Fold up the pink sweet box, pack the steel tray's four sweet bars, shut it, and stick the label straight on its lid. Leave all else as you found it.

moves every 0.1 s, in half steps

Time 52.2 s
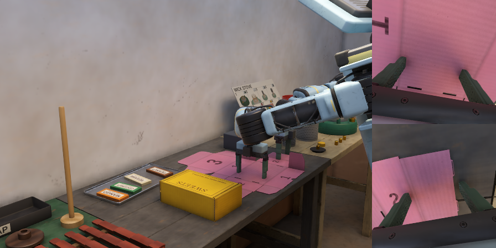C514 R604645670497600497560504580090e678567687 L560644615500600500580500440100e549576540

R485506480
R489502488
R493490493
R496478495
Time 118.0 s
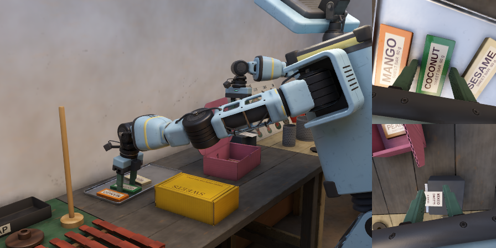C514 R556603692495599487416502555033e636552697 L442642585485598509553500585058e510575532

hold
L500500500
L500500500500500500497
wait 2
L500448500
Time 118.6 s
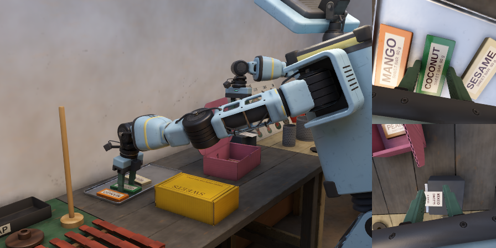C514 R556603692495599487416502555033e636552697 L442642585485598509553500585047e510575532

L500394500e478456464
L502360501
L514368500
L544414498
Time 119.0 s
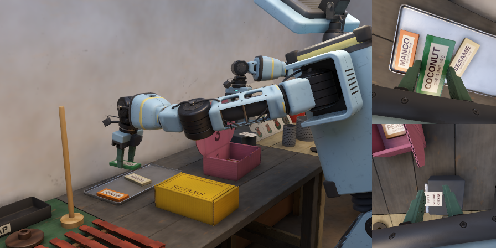C514 R556603692495599487416502555033e636552697 L443617585485598509553500585047e505565524

L577468496
L597496492
L614502492e506514434
L631512494e508514438
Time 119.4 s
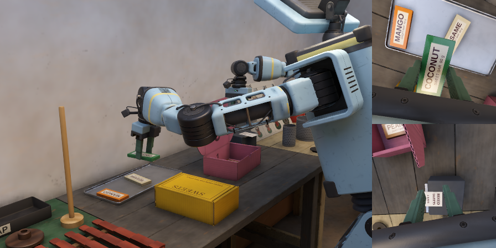C514 R556603692495599487416503555033e636552697 L463612584484598509553500585047e506567510

L644518493499502497500
L648518491
L647516493
L645518499
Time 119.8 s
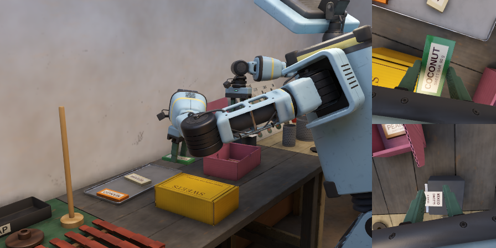C514 R556603692495599487416502555033e636553697 L494616582485598509553501585047e508571501

L632514533
L613508576501502498500e499528591
L596506608e503524625
L585502622e515522640
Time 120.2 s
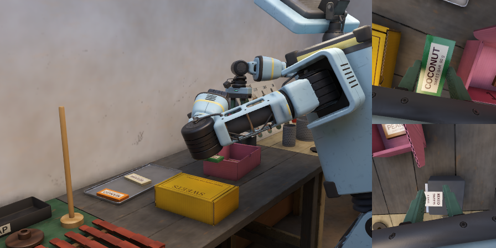C514 R556603692495599487416503555033e636553697 L519618596485598510554500584047e509577517

L581500624e527516643
L578502620e536510637
L567514605e540508613
L553528583
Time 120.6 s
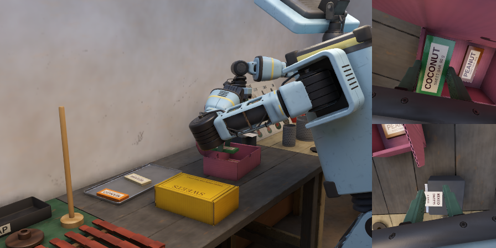C514 R556603693495599487416503555033e636553697 L535619622485598509554500584047e516580546

L530522549
hold
L500500500
hold
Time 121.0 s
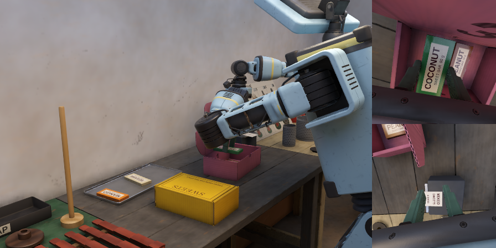C514 R556603692495599487416502555033e636553697 L539622628485598509554500584047e519581552

L500506500
L499540502
L497580501
L498590499
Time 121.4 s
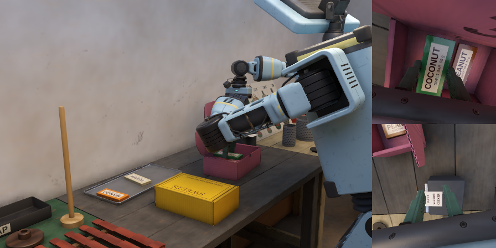C514 R556603693495599487416502555033e636553697 L539631628485598509554500584047e521585550

L498574499
L500548500500502500500
L500528500500502500511
L500512500500500500500
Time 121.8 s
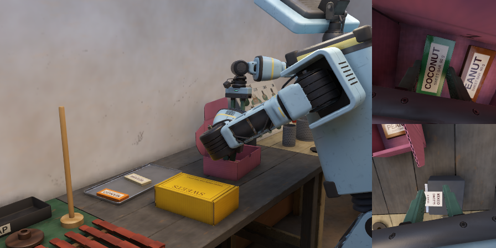C514 R556603693495599487416502555033e636553697 L538642628485598509555500584053e523590549

L500504500
hold
hold
hold
L500444500e486472507
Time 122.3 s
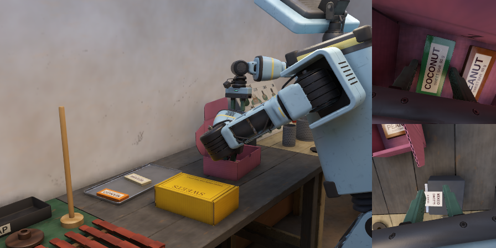C514 R556603693495599487416503555033e636553697 L538642628486599509555500584058e524590549

L498390496e473450508
L483378474502500501500e463448487
L466402443502502504500
L440440409504502508500
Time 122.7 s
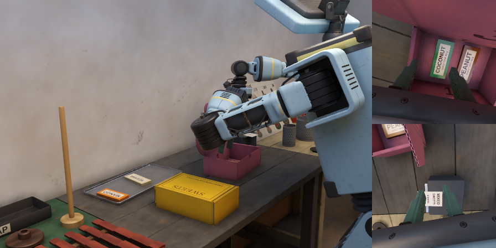C514 R556603693495599487416503555033e636553697 L533618620483598512556500583058e516581545

L423480381507504512500
L418500368507504512500
L415502371508504510500e480476335
L408500390508506510500e493464349
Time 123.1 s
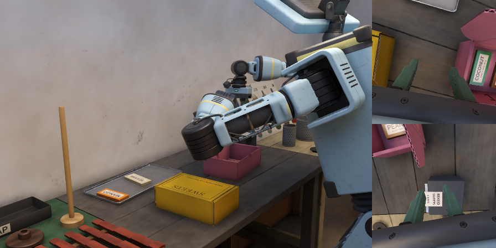C514 R556603692495599487416502555033e636553697 L515618592476595518558499581058e509577513

L394496417506506509500e503460377
L375490474501508506500
L361484527501510503500
L360484555500510500500
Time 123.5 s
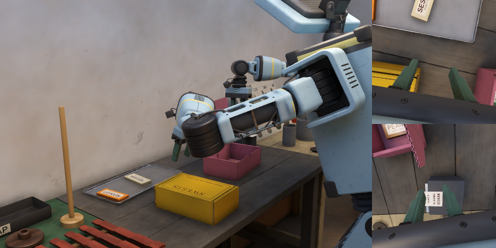C514 R556603692495599488416502555033e636552697 L488615589474594522563500577058e509571499

L360482558500510500500
L370482555499510502500
L380484550499508502500e490478580
L398510545502508501500e496486577
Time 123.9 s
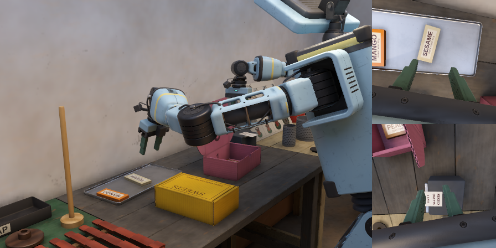C514 R556603692495599488416502555033e636552697 L460612600476594523569500573058e506567515

L416556535502506501500e506508574
L446598524499504502500e512530561
L478618512499502502500
L497596505
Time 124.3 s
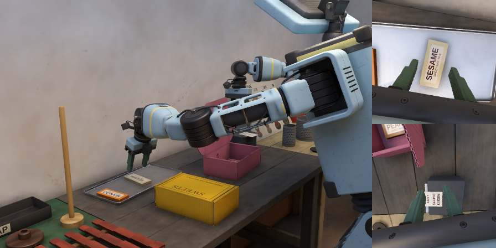C514 R556604693495599487416503555033e636553697 L450633604477594524571500571058e508572527

L503546502
hold
L503502502
hold
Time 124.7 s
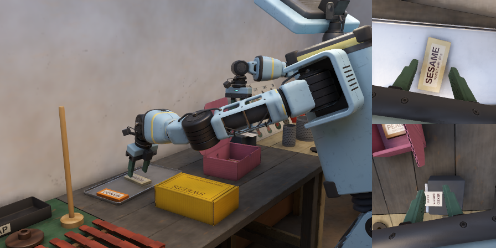C514 R556603693495599487416502555033e636553697 L451636604476594524571500571058e509575528

L501510503
L501522503500502500500
L501530503
L499528502
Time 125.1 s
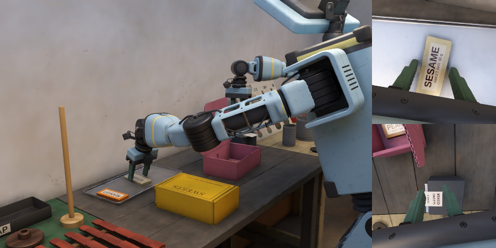C514 R556603693495599487416503555033e636553697 L451640604476594524571500570058e510577530

L499520502
hold
hold
L501500498500500500487
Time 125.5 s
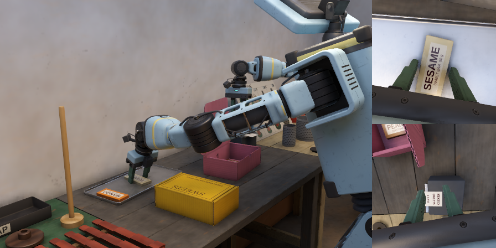C514 R556603692495599487416502555033e636553697 L451642605476594524571500570058e511578531

hold
L500500500
L500500500500500500497
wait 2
L499448502
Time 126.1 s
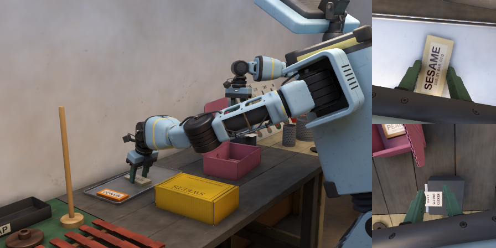C514 R556603693495599487416502555033e636553697 L451642604476594524571500570047e510578531

L499394502
L503362499e476440474
L513370494
L546412482500496500500
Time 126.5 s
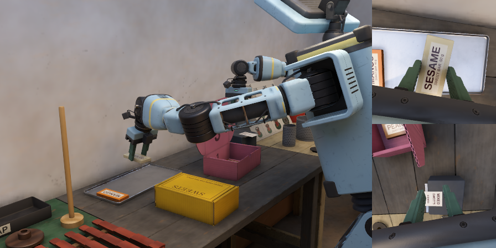C514 R556603693495599487416502555033e636552697 L452617604476594524571500570047e506567525

L579466469500492500500
L603498458498492499500
L620508453501492498500e506510420
L632516446501490498500
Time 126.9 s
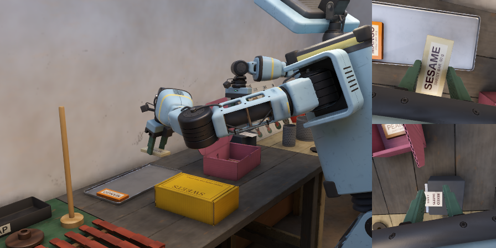C514 R556603692495599487416503555033e636552697 L472613596474594523567500574047e506568509

L636520444499488497500
L637520450499488497500
L639520458499490497500
L629516490499492497500e505522511
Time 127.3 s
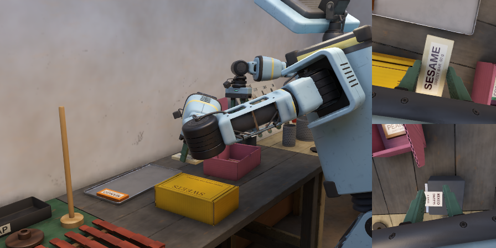C514 R556603692495599487416503555033e636552697 L502617586473594521561500579047e510572498

L609510549498494499500e497530580
L593504598500496500500e499536631
L585502622500496500500e510532651
L581502624e523524653
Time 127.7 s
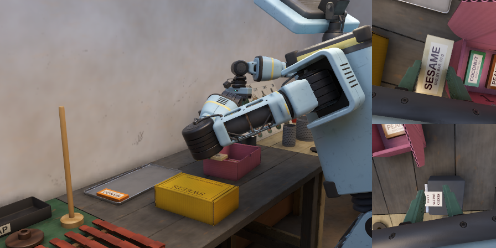C514 R556603693495599487416503555033e636553697 L523618603472594519557500582047e510579521

L579498623501498498500e536514647
L578500620501496498500e547508638
L577498622e558500633
L574508612500498500500e564498617
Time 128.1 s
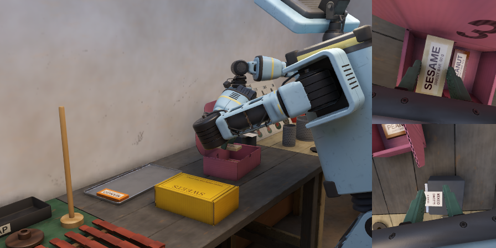C514 R556603692495599488416502555033e636552697 L539618630472594519555500583047e520581552

L562522594
L541524564
L519514529
L503504507
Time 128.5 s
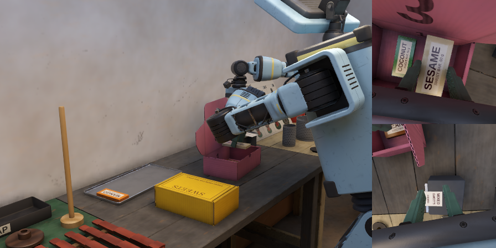C514 R556603693495599487416503555033e636552697 L549622644471594518555501584047e530581566

hold
hold
hold
L503532499
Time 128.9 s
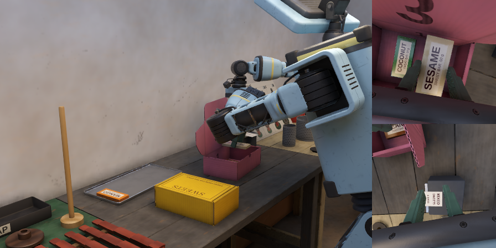C514 R556603693495599487416502555033e636552697 L549622644471594519555500584047e529581566

L504564498
L504574498500498500500
L500564500e510522492
L502546501
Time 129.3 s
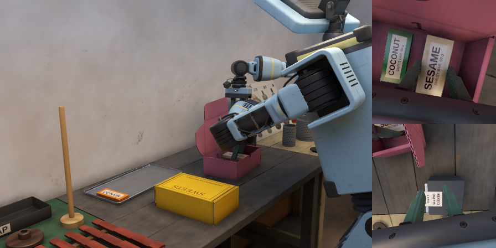C514 R556603693495599487416502555033e636552697 L549636644471594518554500584047e532587564

L500528500500500500511
L500512500
L500504500
hold
hold
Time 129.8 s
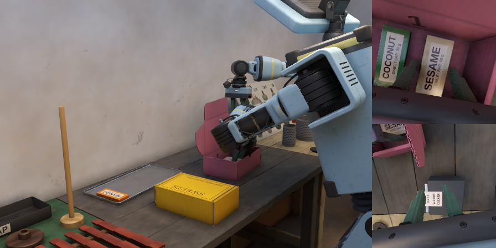C514 R556603693495599487416502555033e636552697 L549640644471594518554500584058e533589564

hold
L500444500
L496394495
L476390464e455456482
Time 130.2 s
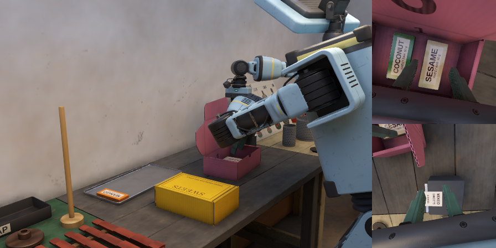C514 R556603693495599487416502555033e636552697 L549625643471594519554500584058e531585565

L452422427e439470444
L432456397500500500500e431488406
L423486378e433498378
L418502371e442500360
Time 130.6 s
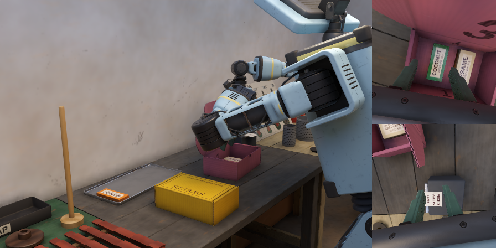C514 R556603692495599487416503555033e636553697 L534617620471594519554499584058e517581546

L418502371e455492352
L418502371e467482345
L417504372e479474344
L410500379
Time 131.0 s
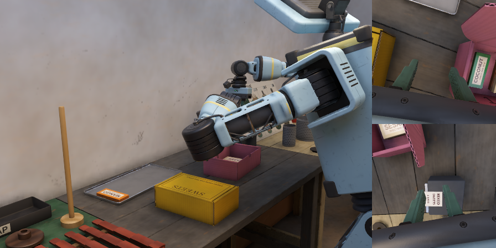C514 R556603692495599487416503555033e636552697 L516618592471594519554500584058e509578513

L398496393
L378492428
L360488461
L351486477
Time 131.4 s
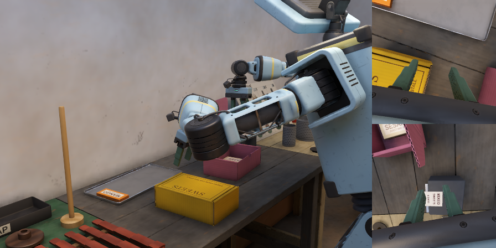C514 R556603692495599487416502555033e636552697 L489616578472594519554500584058e511570491

L350486479499502502500e492474497
L349484478
L350484479
L356484481
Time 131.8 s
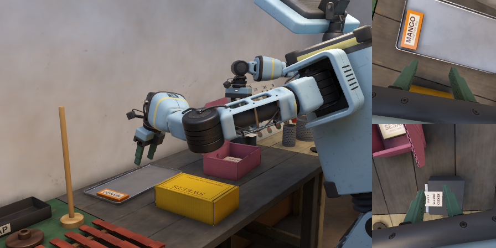C514 R556603692495599488416502555033e636553697 L457612573472594519555500583058e509566493

L364490481
L387526485
L417574490
L455610496
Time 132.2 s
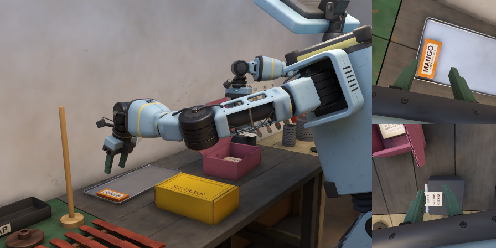C514 R556603693495599488416502555033e636553697 L435622569472594519555499583058e506567505

L486618500e509540533
L501582503e508526517
L504532505
L503508502
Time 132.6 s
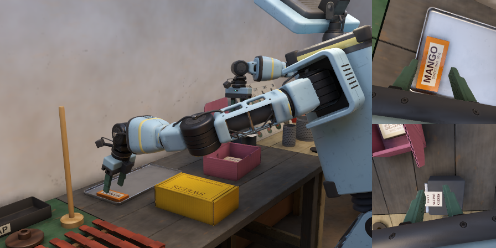C514 R556603692495599487416502555033e636553697 L434635569472594519555500583058e508573509

hold
hold
hold
L497510501500502500466
L494518498
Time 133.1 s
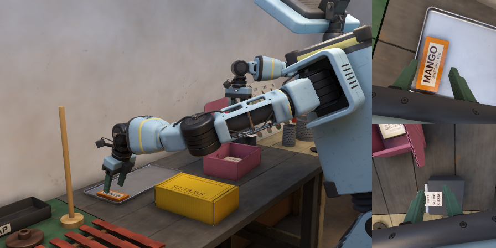C514 R556603692495599487416502555033e636552697 L434636569472594519556500583053e508573510

L496524499
L499522502
L502514504
L506508506
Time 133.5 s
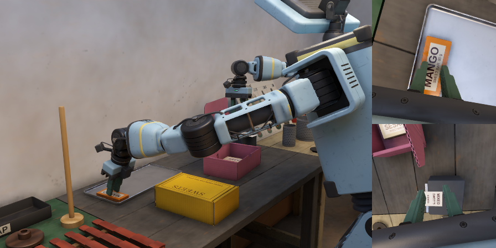C514 R557603692495599487416502555033e636552697 L433639570471594519556500583024e508575512

L508508510
L509508511
L507500507
L505492503498502499534
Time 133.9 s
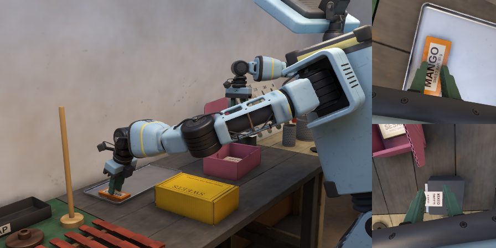C514 R556603692495599487416503555033e636553697 L434639571472594519556500583024e508575512

L500484500
L498482499500500500500
L498488499
hold
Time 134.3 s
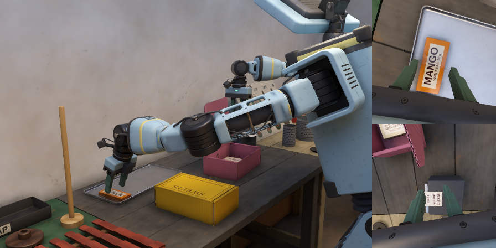C514 R556603692495599487416502555033e636553697 L434637571472594519556500583058e508574511

hold
hold
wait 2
L500512500
L500524500
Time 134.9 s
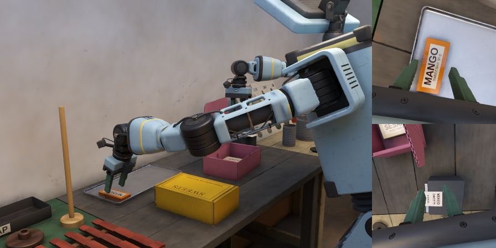C514 R556603692495599487416502555033e636552697 L434637571472594519556500583058e508574511

L500528500
L500524500
L503516499
hold
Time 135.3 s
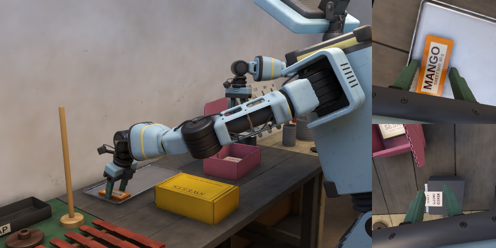C514 R556603693495599487416502555033e636553697 L435642571472594519556500583058e509576513

hold
L500498500500500500487
hold
hold
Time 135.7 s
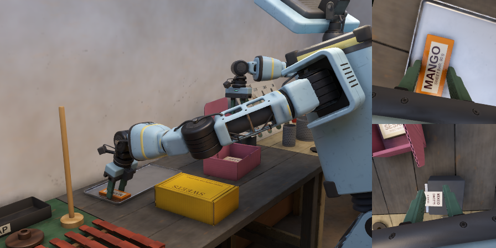C514 R556603693495599487416502555033e636553697 L435642571472594519556500583048e509576513

hold
hold
L500500500500500500497
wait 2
L499450502
L499398502
L500366500e484444470
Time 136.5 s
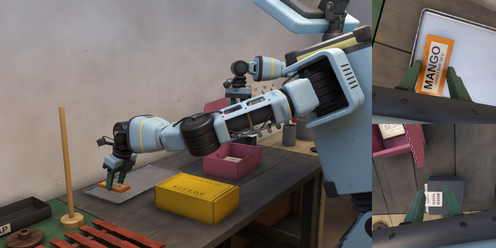C514 R556603693495599487416502555033e636552697 L434631572472594519556500583047e507572510

L512372501e488446471
L549410506e497468457
L587458510e506490444
L615494512e512504443
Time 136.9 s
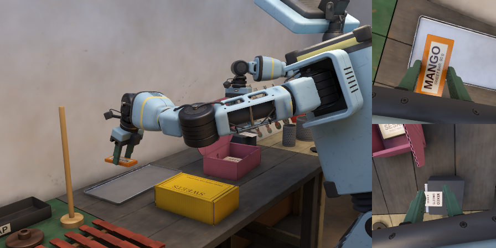C514 R556603693495599487416503555033e636553697 L444612573472594519556501583047e507565501

L630506517501498498500e515508450
L641514520
L643518516
L643518516
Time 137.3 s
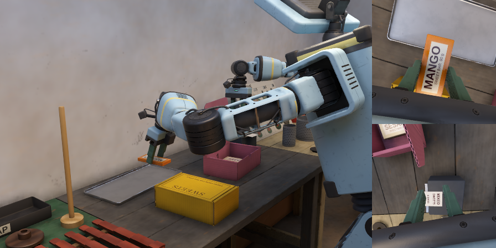C514 R556603693495599487416503555033e636553697 L473614576471594519555500583047e510567492

L642518518
L643518521
L641516527501498498500e498526535
L627512551e493532572
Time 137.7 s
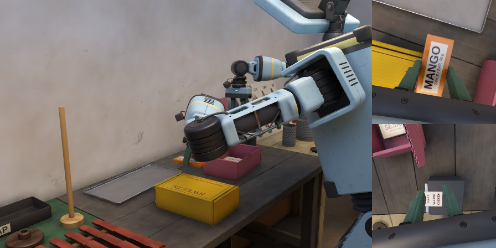C514 R556603692495599487416503555033e636553697 L504617581471594519555500584047e510572494

L602506585e494538614
L585502610e500536640
L578500620e512528648
L577500619e525522646
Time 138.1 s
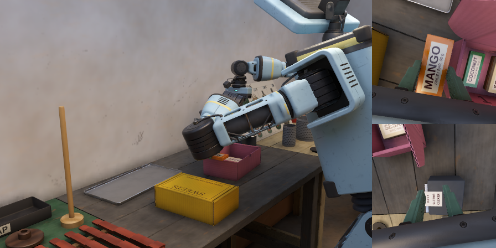C514 R556603693495599487416503555033e636552697 L523618603471594519555500584047e510579522

L575498618e535514642
L569510606e542512620
L556524588e543512591
L535524555
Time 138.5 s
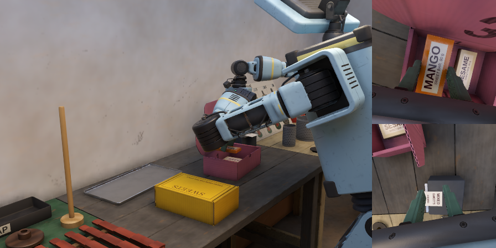C514 R556603693495599487416502555033e636552697 L538620626471594518554500584047e518582548

L514512522
hold
hold
hold
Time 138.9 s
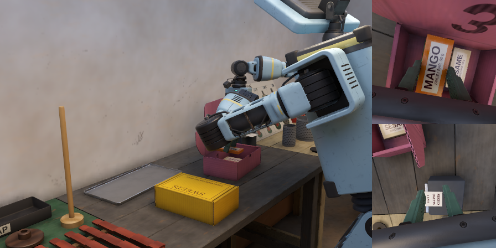C514 R556603692495599487416502555033e636552697 L540622629471594519555500584047e520583551

hold
L497534501
L497566501
L498574499
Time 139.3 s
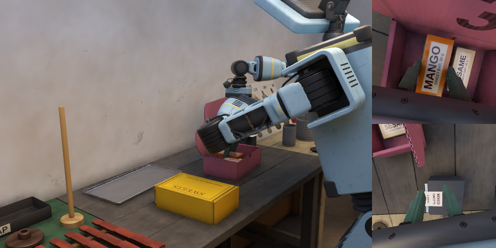C514 R556603692495599487416502555033e636553697 L539629629472594519555500584047e521586550

L498564499
L500546500
L501528498500500500511e503506499
L500512500
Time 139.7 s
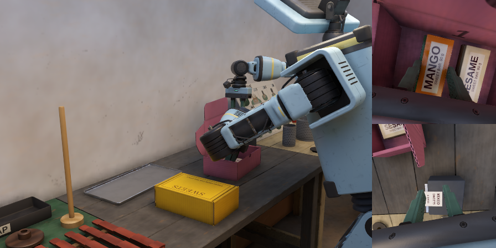C514 R556603692495599487416502555033e636553697 L539639629471594519555500584054e523590548

hold
hold
hold
hold
R499500497 L500456500
